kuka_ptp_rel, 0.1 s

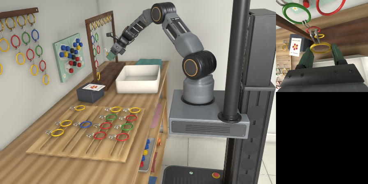R joints 42 41 78 51 44 -73, 594 -340 200, 67 12 -73, 4 -99 -13, 54. Torso joints 469. Base. Camera 96 1028 580, 22 -89 -40, -98 -21 -7

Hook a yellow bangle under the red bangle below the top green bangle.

PTP_REL {A1 -0.05, A2 1.89, A3 -3.28, A4 0.10, A5 -0.92, A6 -1.06}
GRIP(50.0)
